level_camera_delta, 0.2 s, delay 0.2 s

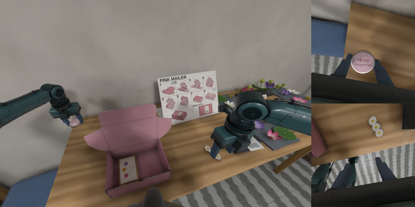R 236 389 232, 0 100 0, 96 1 27, 60. L -434 458 445, -3 99 12, 96 -1 28, 54. Base. Camera 559, 0 60 80, 100 0 0

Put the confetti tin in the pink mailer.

R500500500 L521438460500504500490
